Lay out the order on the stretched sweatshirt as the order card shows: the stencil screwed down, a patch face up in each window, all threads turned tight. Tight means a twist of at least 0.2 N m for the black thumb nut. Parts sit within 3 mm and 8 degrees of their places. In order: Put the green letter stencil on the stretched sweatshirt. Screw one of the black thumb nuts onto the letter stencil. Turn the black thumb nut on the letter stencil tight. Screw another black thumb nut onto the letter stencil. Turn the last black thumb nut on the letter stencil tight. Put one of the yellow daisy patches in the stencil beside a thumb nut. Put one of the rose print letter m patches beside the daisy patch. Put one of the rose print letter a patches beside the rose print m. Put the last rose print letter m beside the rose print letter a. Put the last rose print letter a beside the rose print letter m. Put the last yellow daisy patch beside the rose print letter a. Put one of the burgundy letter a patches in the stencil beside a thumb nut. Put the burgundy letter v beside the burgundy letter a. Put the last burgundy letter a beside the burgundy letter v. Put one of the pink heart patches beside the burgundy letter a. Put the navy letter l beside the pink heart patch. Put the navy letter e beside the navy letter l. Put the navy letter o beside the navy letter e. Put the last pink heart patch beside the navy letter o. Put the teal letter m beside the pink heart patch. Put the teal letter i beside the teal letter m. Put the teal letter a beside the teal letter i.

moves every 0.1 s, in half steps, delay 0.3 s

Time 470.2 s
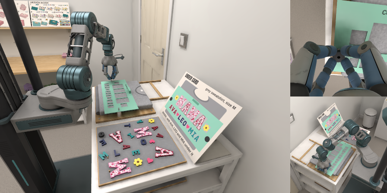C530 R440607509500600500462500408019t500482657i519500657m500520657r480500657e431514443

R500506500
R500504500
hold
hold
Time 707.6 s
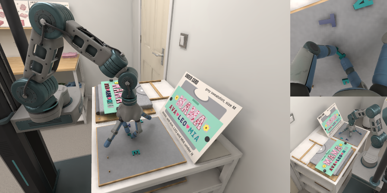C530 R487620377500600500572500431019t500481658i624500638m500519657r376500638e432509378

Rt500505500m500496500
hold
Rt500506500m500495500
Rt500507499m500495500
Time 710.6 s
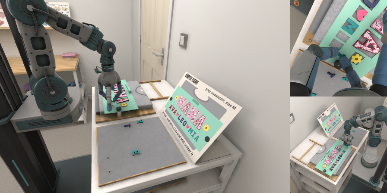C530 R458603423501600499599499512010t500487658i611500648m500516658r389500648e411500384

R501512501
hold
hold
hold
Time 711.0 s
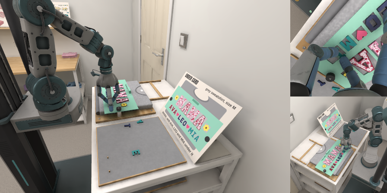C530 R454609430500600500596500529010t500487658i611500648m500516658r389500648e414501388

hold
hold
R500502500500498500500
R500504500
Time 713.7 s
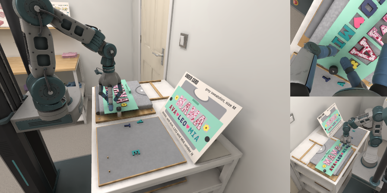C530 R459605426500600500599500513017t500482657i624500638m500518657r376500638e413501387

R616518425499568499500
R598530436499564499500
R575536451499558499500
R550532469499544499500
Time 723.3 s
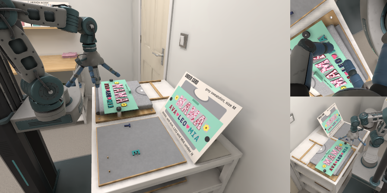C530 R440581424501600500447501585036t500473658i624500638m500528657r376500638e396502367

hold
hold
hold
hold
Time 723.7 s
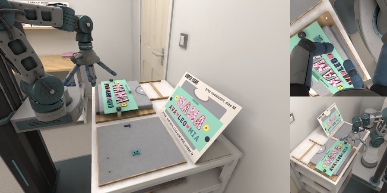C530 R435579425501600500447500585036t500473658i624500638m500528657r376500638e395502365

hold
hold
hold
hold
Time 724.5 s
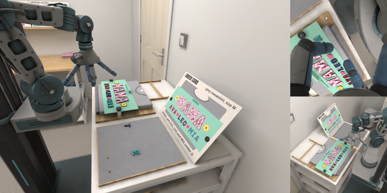C530 R435579425500600500447500585036t500473658i624500638m500528657r376500638e395502366

done
